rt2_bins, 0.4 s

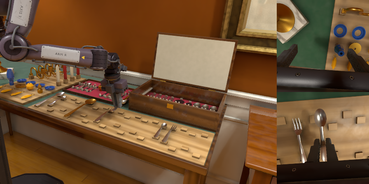R 245 -460 76, 14 -12 -98, -1 -99 12, 12. L 296 362 205, 14 5 -99, 3 -100 -5, 110. Base. Camera -554 -937 495, 85 40 -36, 44 -89 5

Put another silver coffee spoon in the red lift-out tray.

0 170 191 128 128 128 128 235 128 128 128 128 128 128 0 128 128 128
